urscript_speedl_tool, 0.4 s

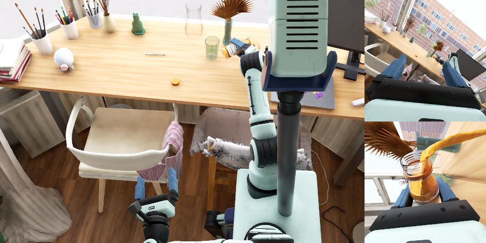R 209 1211 1324, -64 8 76, 22 97 8, 60. L -111 952 489, -3 7 100, 92 -38 6, 94. Camera 1341, -3 81 59, 100 4 0

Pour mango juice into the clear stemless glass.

speedl(in_tool([0.001, -0.003, 0.000, 0.03, 0.00, 0.07]), a=5) # right
rq_move(120) # right
speedl(in_tool([0.000, 0.000, 0.000, 0.00, 0.00, 0.00]), a=5) # left
rq_move(0) # left
